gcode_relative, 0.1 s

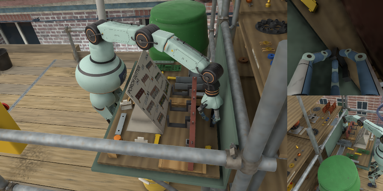R 631 -367 73, 9 -11 -99, -41 90 -13, 25, tips 0 -20 146, 18 11 146, -18 10 146. Base. Camera 522 -1125 879, -21 73 -65, 98 18 -11

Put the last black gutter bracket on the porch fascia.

G91 G1 X0.0 Y0.0 Z0.0 A0.0 B0.0 C0.0 S25.4
